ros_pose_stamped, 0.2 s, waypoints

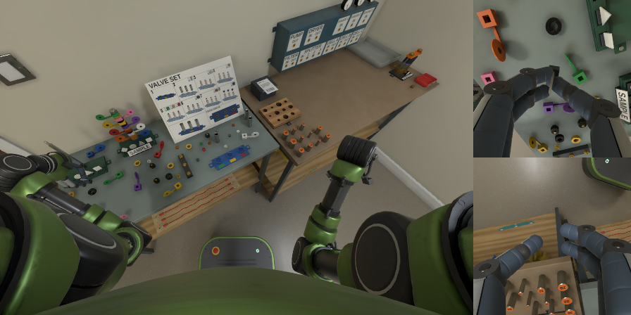R 383 -391 915, 0 0 -100, -37 93 0, 20, tips 0 -19 145, 12 18 147, -12 18 147. L 367 587 918, 2 3 -100, 100 6 2, 0, tips 0 7 145, 12 -7 146, -12 -8 146. Base. Head 0 60. Camera 99 1 1551, 50 0 -87, 0 -100 0
right_pose: {position: {x: 0.3834, y: -0.3910, z: 0.9152}, orientation: {x: -0.190, y: 0.982, z: -0.002, w: 0.000}}
right_gripper: {position: 0.0200}
right_thumb: {thumb_x: 0.0000, thumb_y: -0.0194, thumb_z: 0.1453}
right_index: {index_x: 0.0115, index_y: 0.0177, index_z: 0.1467}
right_middle: {middle_x: -0.0115, middle_y: 0.0177, middle_z: 0.1467}
left_pose: {position: {x: 0.3669, y: 0.5865, z: 0.9179}, orientation: {x: -0.685, y: -0.729, z: -0.017, w: 0.001}}
left_gripper: {position: 0.0000}
left_thumb: {thumb_x: 0.0000, thumb_y: 0.0066, thumb_z: 0.1448}
left_index: {index_x: 0.0115, index_y: -0.0070, index_z: 0.1462}
left_middle: {middle_x: -0.0115, middle_y: -0.0084, middle_z: 0.1458}
base: {forward: 0.0000, left: 0.0000, turn_left: 0.000}
head: {pan: -0.001, tilt: 1.047}

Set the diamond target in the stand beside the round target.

right_gripper: {position: 0.0204}
right_thumb: {thumb_x: 0.0000, thumb_y: -0.0194, thumb_z: 0.1457}
right_index: {index_x: 0.0115, index_y: 0.0182, index_z: 0.1470}
right_middle: {middle_x: -0.0115, middle_y: 0.0182, middle_z: 0.1470}
left_pose: {position: {x: 0.3778, y: 0.6552, z: 0.9007}, orientation: {x: -0.613, y: -0.790, z: -0.004, w: 0.003}}
left_thumb: {thumb_x: 0.0000, thumb_y: -0.0047, thumb_z: 0.1392}
left_index: {index_x: 0.0115, index_y: 0.0029, index_z: 0.1415}
left_middle: {middle_x: -0.0115, middle_y: 0.0005, middle_z: 0.1419}
base: {forward: 0.0000, left: -0.0001, turn_left: 0.000}
